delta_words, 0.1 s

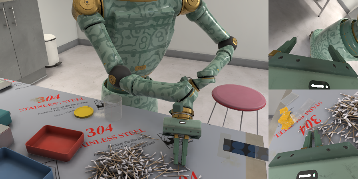R 129 494 502, -14 62 -77, -99 -1 16, 10. L 162 575 962, -76 65 3, -16 -23 96, 110. Camera 1134, 0 46 89, 100 0 0

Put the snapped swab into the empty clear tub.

R left 1 down 5 near 3 tipaway 0 open 1 L right 0
